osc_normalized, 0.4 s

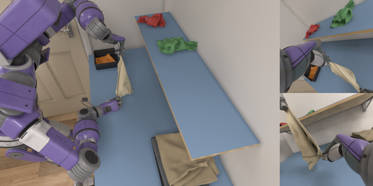R 417 49 880, 44 75 -50, 90 -33 29, 0, tips 17 38 125, 22 51 126, 4 47 125, -13 47 122. L 474 155 1109, 0 0 -100, -75 -67 0, 0, tips 15 -41 126, 23 -51 126, 4 -49 126, -13 -47 122. Base. Camera 416 -625 1700, 13 64 -76, 97 -23 -3

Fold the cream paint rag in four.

[-0.007, -0.016, -0.030, 0.000, 0.000, 0.000, 1.00, 0.000, 0.000, 0.000, 0.000, 0.000, 0.000, 0.000, 0.000, 0.000, 0.000, 0.000, 0.000, 0.000, 0.000, 0.000, 0.000, 0.000, 0.000, 1.00, 0.000, 0.000, 0.000, 0.000, 0.000, 0.000, 0.000, 0.000, 0.000, 0.000, 0.000, 0.000, 0.000, 0.000, 0.000]
